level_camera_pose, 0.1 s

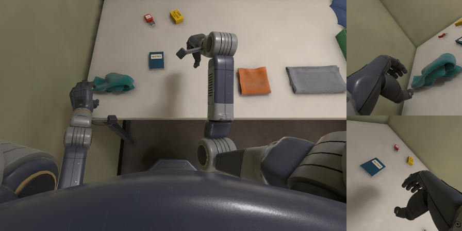R 81 558 467, -2 100 8, -26 -9 96, 54, tips 15 12 124, 21 81 125, 4 81 125, -13 81 122, -28 84 109. L -317 610 329, -12 83 55, 18 56 -81, 43, tips 15 -18 124, 21 -76 125, 4 -76 125, -13 -76 122, -27 -78 109. Base. Head 0 69. Camera 720, 0 93 36, 100 0 0
R520640367498600508474491596054t500500500i500500500m500500500r500500500l500500500 L421653332488583555518556419043t500500500i500500500m500500500r500500500l500500500 B500500500 E500500

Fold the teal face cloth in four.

Rr500499500 L417658334485579560519562424043r500499500
